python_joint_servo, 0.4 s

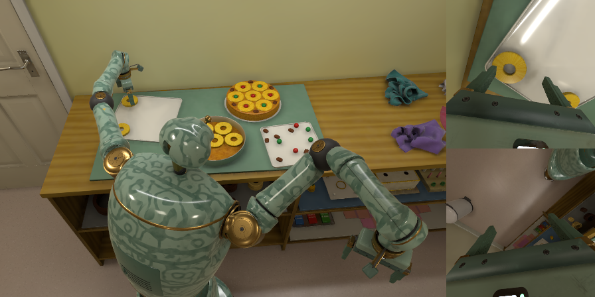R joints 142 19 54 104 7 129 -4, 179 -570 266, 1 0 -100, 0 100 0, 110. L joints 125 60 -112 39 -116 113 -97, 563 635 70, -1 0 -100, -61 -79 1, 97. Torso joints 148. Base. Camera -276 -423 1078, 57 35 -75, 51 -86 -2
right.servo_j([2.480, 0.332, 0.939, 1.818, 0.125, 2.248, -0.063])
right.gripper.move(0.110)
left.servo_j([2.190, 1.047, -1.960, 0.681, -2.024, 1.965, -1.688])
left.gripper.move(0.097)
torso.move(0.148)
base.move(0.000, 0.000, 0.000)

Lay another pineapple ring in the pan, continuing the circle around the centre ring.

left.servo_j([2.165, 1.038, -1.952, 0.656, -2.015, 1.941, -1.691])
